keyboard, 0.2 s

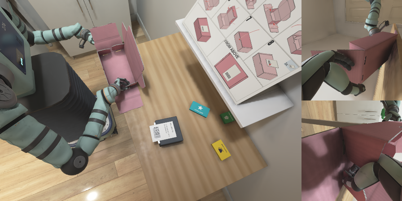R -126 746 409, 69 67 27, -38 2 93, 0, tips 15 26 103, 17 37 103, 3 35 101. L -276 677 628, 85 46 -24, -24 76 61, 49, tips 13 -10 104, 19 -72 105, 4 -70 106. Base. Camera 1506, 1 92 39, 100 -1 0

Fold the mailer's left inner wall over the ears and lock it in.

R> w1 k3 l1 L> a5 f5 w14 q1 l1 x1 index -1 2 0
